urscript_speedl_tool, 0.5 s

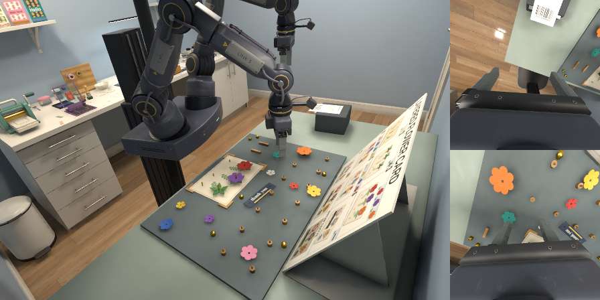R 123 449 695, -1 100 0, -4 0 -100, 61. L 211 294 1045, 0 100 0, -36 0 -93, 110. Base. Camera 522, -7 53 84, 99 13 0

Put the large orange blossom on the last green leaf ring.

speedl(in_tool([0.140, -0.072, 0.032, 0.00, 0.02, 0.29]), a=5) # right
rq_move(114) # right
speedl(in_tool([0.000, -0.001, 0.000, 0.00, 0.00, 0.00]), a=5) # left
rq_move(0) # left
set_base([0.000, 0.000, 0.000])
